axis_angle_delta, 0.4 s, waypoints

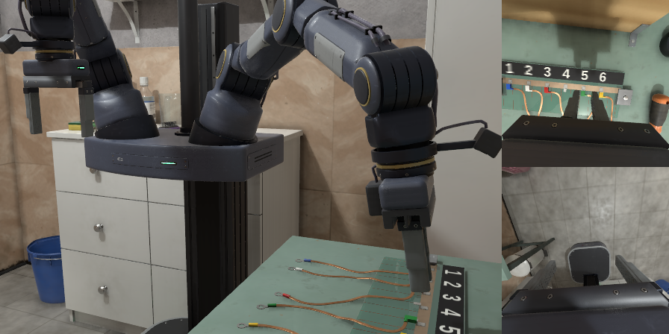R 445 13 201, 0 0 -100, 0 -100 0, 110. L 543 639 67, -1 18 -98, 100 1 0, 21. Camera 1097 670 295, -90 -39 -19, -40 92 -1

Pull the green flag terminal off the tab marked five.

right position: 0.0 0.0 0.0; rotation: 0.68 -0.73 -0.05 0.1
left position: -0.4 0.0 -4.8; rotation: 0.00 -0.20 -0.98 0.5
